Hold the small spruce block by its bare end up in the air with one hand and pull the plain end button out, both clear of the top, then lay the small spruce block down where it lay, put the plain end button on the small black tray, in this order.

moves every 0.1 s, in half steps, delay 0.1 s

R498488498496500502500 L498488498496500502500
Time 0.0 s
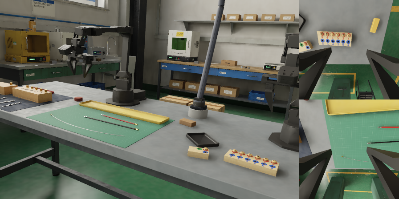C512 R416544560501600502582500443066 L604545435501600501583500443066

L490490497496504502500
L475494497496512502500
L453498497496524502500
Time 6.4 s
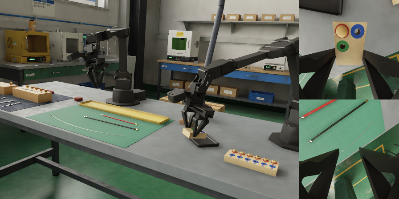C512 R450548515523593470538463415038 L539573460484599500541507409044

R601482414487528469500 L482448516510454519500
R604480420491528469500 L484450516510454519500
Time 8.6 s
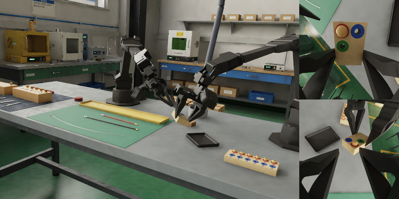C512 R523554480559565452453480414038 L531564466457590503589542515044

R500470486
R498470478495504494500
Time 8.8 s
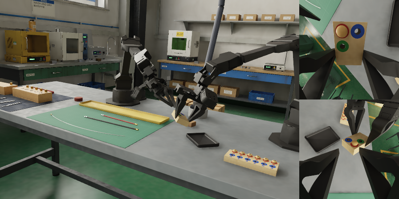C512 R523554480559565452453480414030 L531564466457590503589542515044

R499468468498510486500
R502470460500516478500
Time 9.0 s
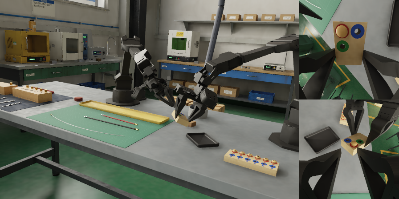C512 R523554479559565452452481414030 L531564466457590503589542515044

R512474460501516476500
R522482465500512478500
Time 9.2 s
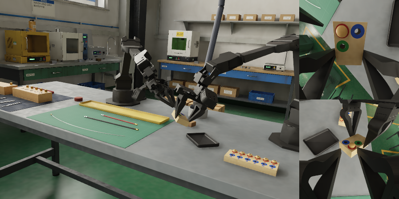C512 R524554476561563451448485416030 L531564466457590503589542515044

R525486471498508484500
R524486477
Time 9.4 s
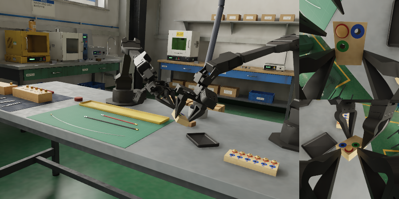C512 R525556474562560450444489418030 L531564466457590503589542515044

R520482484
R517480488
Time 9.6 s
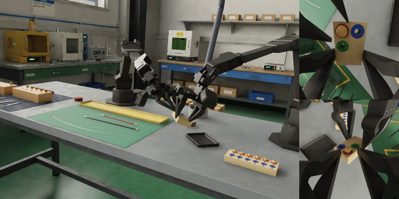C512 R526557473563559450443491418030 L531564465457590502590542515044

R513476491
R511476493494500497497
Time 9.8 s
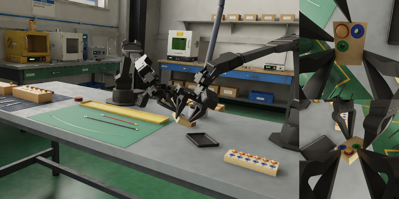C512 R526557472563559450443491418031 L532564465458591502590542515044

R511476495494500497509
R511476495
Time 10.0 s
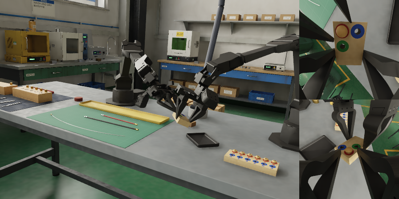C512 R526557472563559449443491418029 L532564465458591502590542515044

hold
hold
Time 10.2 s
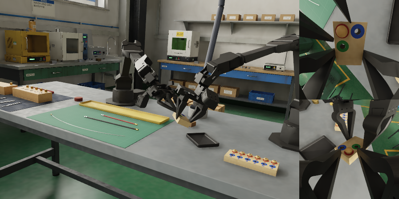C512 R526557472563559449443491419030 L532564465458591502590542515044

R511476495494498499500
R513474495492496499500
R515476492
R515476490 L488462519501502510500
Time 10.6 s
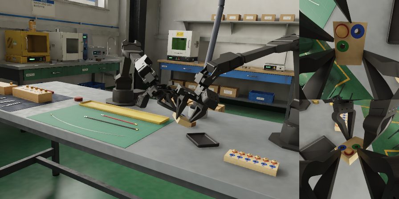C512 R527557472563559449443491418030 L532564464458591502590542515044

R515478490494496497500
hold
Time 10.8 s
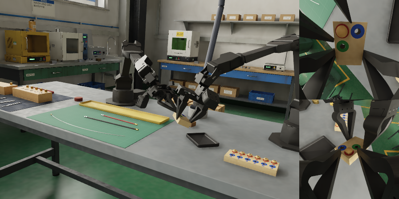C512 R527557471563558449444490418030 L532564464458591501590542516044

R513478495
hold
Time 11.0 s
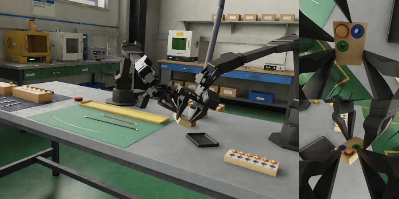C512 R527557471564558450444491418030 L532564464458591501590541516044

hold
R513476495
hold
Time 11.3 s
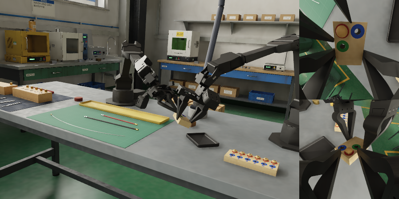C512 R527557471564558450444491418030 L532564463458591501590541516044

R513476493
R513476491
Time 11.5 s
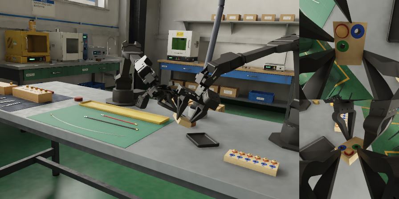C512 R527557471564558450444491417030 L532564463458591501590541516044

R513478491
R513478491
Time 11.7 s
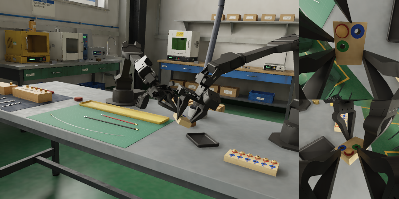C512 R527557470564558450444491417030 L532564463458591501589541516044

hold
hold
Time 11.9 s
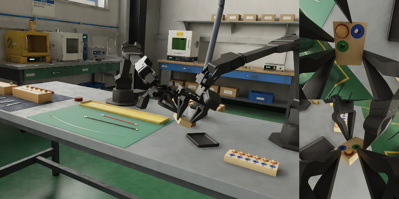C512 R527557470564558450444491417031 L532564462458591501589541517044

hold
R511476495494498499500
R513474495494496499500
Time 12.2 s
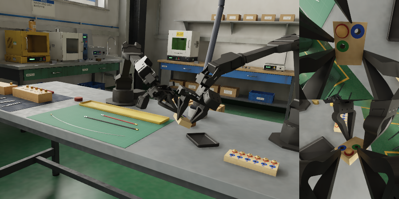C512 R527557470564558450445490417031 L532564462458591501589541517044

R515474492
R515476492494496497500
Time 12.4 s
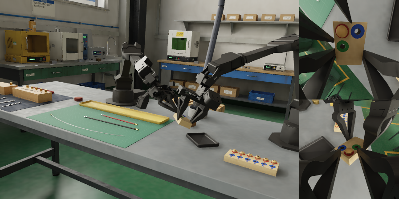C512 R527557469565558451445490417030 L532564462458591501589541517044

R515478490
R513478493496498496500
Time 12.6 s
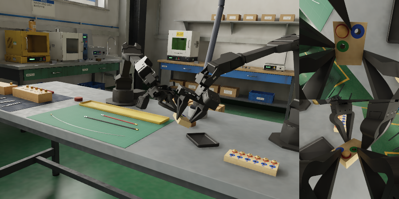C512 R528557469565558451446491416030 L532564464458591502590541516044

hold
hold
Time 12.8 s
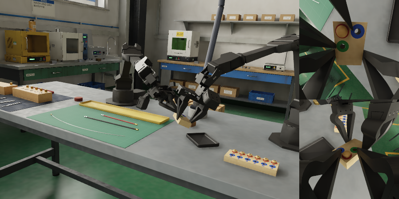C512 R528557469566558451446491416030 L532564463458591501590541516044

R502462498494500497500 L494476499499500506500
hold
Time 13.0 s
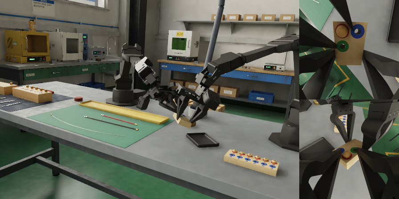C512 R528557469566558452446491416030 L532564464458591502590542516044

hold
hold
hold
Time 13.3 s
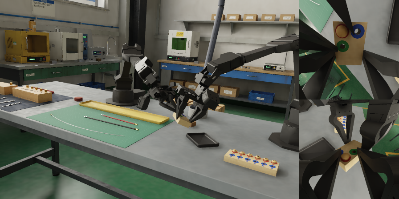C512 R529557469566558452446491416030 L532564464458591502590542516044

R498452500492502499500
R498446502490502497500
R501444506
R501442510
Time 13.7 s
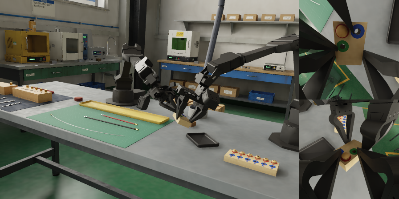C512 R528557469566557451446491417030 L532564464458591502590542516044

R503442510492500497500
R505442510
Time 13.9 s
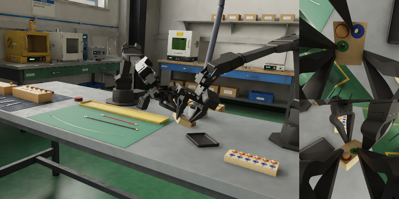C512 R528557469565557451445491417030 L532564464458591502590542516044

hold
hold
